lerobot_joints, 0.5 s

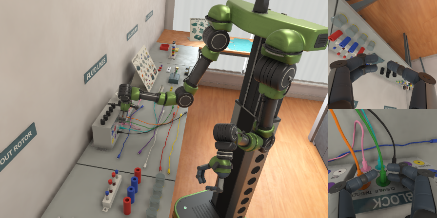R joints 14 15 87 -33 -104 -81, 542 -382 951, 15 8 -99, 48 87 14, 18, tips 0 -18 130, 12 17 131, -12 17 131. L joints 15 -17 142 -30 -97 -95, 398 337 1088, 47 -6 -88, -16 97 -15, 17, tips 0 18 129, 12 -16 130, -12 -16 130. Torso joints 758. Base. Camera 865 930 1895, -35 -77 -53, -93 37 7
{"right_j1.pos": 14.3, "right_j2.pos": 14.8, "right_j3.pos": 87.2, "right_j4.pos": -33.1, "right_j5.pos": -103.8, "right_j6.pos": -81.0, "right_grip.pos": 14, "right_thumb_x.pos": 0.0, "right_thumb_y.pos": -18.2, "right_thumb_z.pos": 129.7, "right_index_x.pos": 11.5, "right_index_y.pos": 16.9, "right_index_z.pos": 130.9, "right_middle_x.pos": -11.5, "right_middle_y.pos": 17.3, "right_middle_z.pos": 130.6, "left_j1.pos": 15.2, "left_j2.pos": -16.6, "left_j3.pos": 141.7, "left_j4.pos": -29.8, "left_j5.pos": -96.7, "left_j6.pos": -95.1, "left_grip.pos": 14, "left_thumb_x.pos": 0.0, "left_thumb_y.pos": 17.9, "left_thumb_z.pos": 129.3, "left_index_x.pos": 11.5, "left_index_y.pos": -16.5, "left_index_z.pos": 130.1, "left_middle_x.pos": -11.5, "left_middle_y.pos": -16.5, "left_middle_z.pos": 130.1, "t1.pos": 758.4, "forward.pos": 0.0, "left.pos": 0.0, "turn_left.pos": 0.0}

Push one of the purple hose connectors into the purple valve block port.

{"right_j1.pos": 9.3, "right_j2.pos": 8.7, "right_j3.pos": 99.5, "right_j4.pos": -35.0, "right_j5.pos": -102.3, "right_j6.pos": -94.5, "right_grip.pos": 14, "right_thumb_x.pos": 0.0, "right_thumb_y.pos": -18.5, "right_thumb_z.pos": 129.9, "right_index_x.pos": 11.5, "right_index_y.pos": 16.7, "right_index_z.pos": 130.9, "right_middle_x.pos": -11.5, "right_middle_y.pos": 17.0, "right_middle_z.pos": 130.9, "left_j1.pos": 15.3, "left_j2.pos": -16.6, "left_j3.pos": 141.7, "left_j4.pos": -29.8, "left_j5.pos": -96.7, "left_j6.pos": -95.1, "left_grip.pos": 14, "left_thumb_x.pos": 0.0, "left_thumb_y.pos": 17.9, "left_thumb_z.pos": 129.1, "left_index_x.pos": 11.5, "left_index_y.pos": -16.8, "left_index_z.pos": 130.3, "left_middle_x.pos": -11.5, "left_middle_y.pos": -16.8, "left_middle_z.pos": 130.3, "t1.pos": 758.4, "forward.pos": 0.1, "left.pos": -0.1, "turn_left.pos": 0.0}
